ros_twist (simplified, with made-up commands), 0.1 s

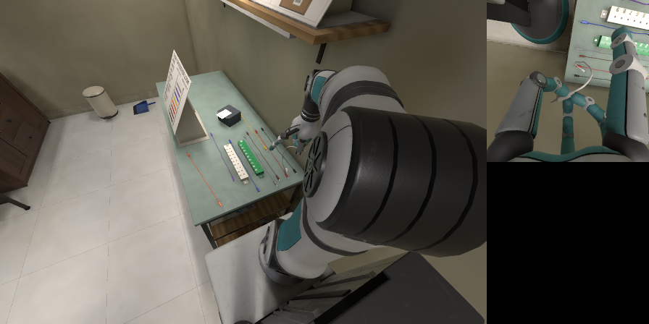R 334 -230 290, 0 -1 -100, 70 -72 0, 7, tips 0 -11 133, 96 -31 142, 7 10 133, -7 10 133, -94 -31 143. Base. Head -25 51. Camera 9 154 780, 57 -27 -78, -42 -91 0

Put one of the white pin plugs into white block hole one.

twist: {linear: {x: 0.091, y: 0.144, z: 0.023}, angular: {x: 0.01, y: -0.01, z: 0.54}}
gripper: {position: 0.000}
thumb: {thumb_x: 0.000, thumb_y: 0.000, thumb_z: 0.000}
index: {index_x: 0.000, index_y: 0.000, index_z: 0.000}
middle: {middle_x: 0.000, middle_y: 0.000, middle_z: 0.000}
ring: {ring_x: 0.000, ring_y: 0.000, ring_z: 0.000}
little: {little_x: 0.000, little_y: 0.000, little_z: 0.000}
cmd_vel: {linear: {x: 0.000, y: 0.000}, angular: {z: 0.00}}
head: {pan: 0.00, tilt: 0.00}
